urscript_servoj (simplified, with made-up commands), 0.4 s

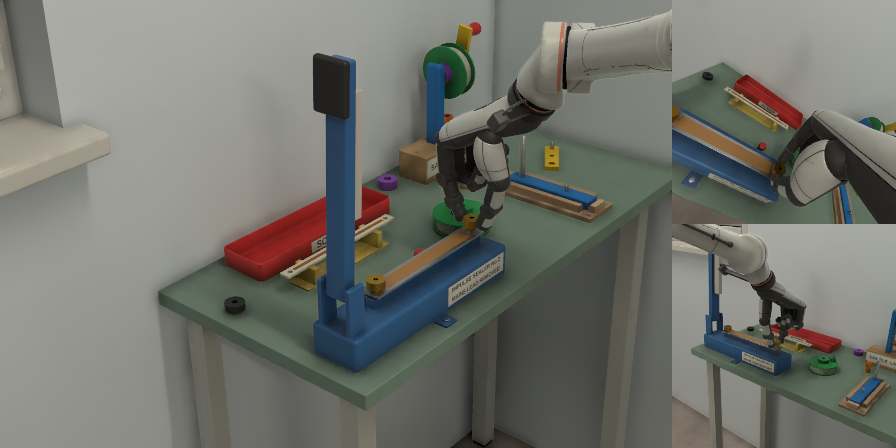R joints 46 -3 115 13 42 -50, 480 -330 100, 0 -1 -100, 93 -38 0, 9, tips 21 44 176, 22 87 178, 9 62 104, -14 57 93, -30 56 84. Torso joints 271. Camera 23 1018 831, 40 -79 -46, -90 -43 -4
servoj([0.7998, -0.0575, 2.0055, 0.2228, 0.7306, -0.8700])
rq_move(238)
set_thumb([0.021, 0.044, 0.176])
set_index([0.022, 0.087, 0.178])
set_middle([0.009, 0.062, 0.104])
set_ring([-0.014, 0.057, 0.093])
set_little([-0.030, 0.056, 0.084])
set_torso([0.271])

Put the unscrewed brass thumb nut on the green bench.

servoj([0.8634, 0.0042, 1.9302, 0.3608, 0.9210, -1.3218])
rq_move(255)
set_thumb([0.022, 0.053, 0.174])
set_index([0.024, 0.078, 0.175])
set_middle([0.009, 0.061, 0.096])
set_ring([-0.014, 0.057, 0.086])
set_little([-0.029, 0.057, 0.078])
